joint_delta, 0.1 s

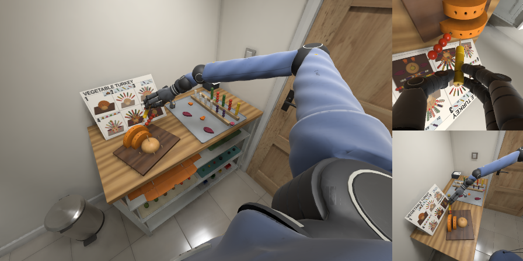R joints 98 59 -110 106 -20 9 44, 878 -180 180, 45 71 -54, -32 69 64, 10, tips 0 -16 176, 15 16 177, -15 16 178. Torso joints 704. Base. Camera 127 -50 664, 62 -37 -69, -51 -86 0

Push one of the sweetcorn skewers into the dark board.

R501499500499497503499490t500522490i500484494m500481492 B500500500
